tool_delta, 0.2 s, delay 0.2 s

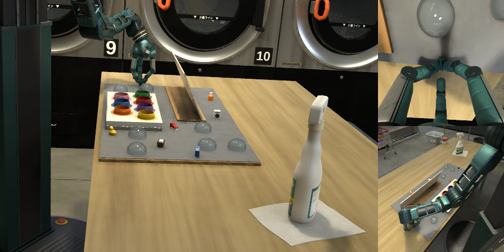R -148 522 2164, -1 100 0, -96 0 27, 19, tips 0 -11 153, 12 7 153, -26 15 152. Base. Camera 560, 2 31 95, 100 -8 0

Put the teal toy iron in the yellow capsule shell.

R500500500500500500496t500503500i498499499m500501500 B500500500
